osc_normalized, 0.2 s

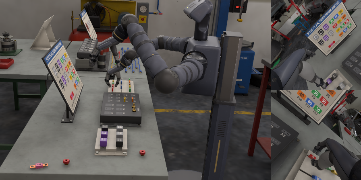R 549 -162 861, 0 0 -100, 97 23 0, 22, tips 14 28 124, 23 65 126, 6 65 125, -10 40 66, -21 39 59. L 462 355 1146, 0 0 -100, -100 0 0, 96, tips 15 12 123, 21 -106 124, 4 -106 125, -13 -107 122, -28 -104 102. Base. Camera 102 1726 1554, 15 -93 -35, -98 -18 5

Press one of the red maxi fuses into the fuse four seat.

[-0.001, 0.000, -0.079, 0.000, 0.000, 0.000, 0.67, 0.003, 0.013, -0.003, 0.000, -0.006, -0.003, 0.000, 0.000, 0.000, 0.000, 0.000, 0.000, 0.000, 0.000, 0.000, 0.000, 0.000, 0.000, 0.000, 0.000, 0.000, -1.00, 0.000, 0.000, 0.000, 0.000, 0.000, 0.000, 0.000, 0.000, 0.000, 0.000, 0.000, 0.000, 0.000, 0.000, 0.000, 0.000, 0.000, 0.000]
